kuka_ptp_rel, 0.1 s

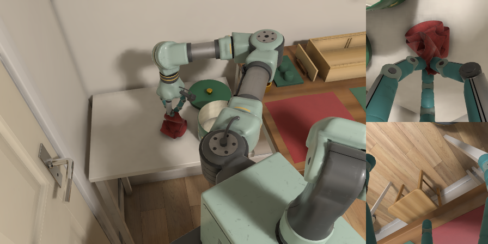R joints 89 4 -78 107 -133 127 148, 379 59 155, 0 0 -100, 0 100 0, 142, tips 0 -82 147, 71 41 147, -71 41 147. L joints 95 32 92 117 57 101 49, 111 605 94, 0 0 -100, -64 -77 0, 4, tips 0 12 146, 8 -3 147, -8 -3 147. Torso joints 292. Base. Camera -197 -73 884, 30 58 -75, 87 -50 -4

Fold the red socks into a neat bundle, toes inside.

L: GRIP(4.3)
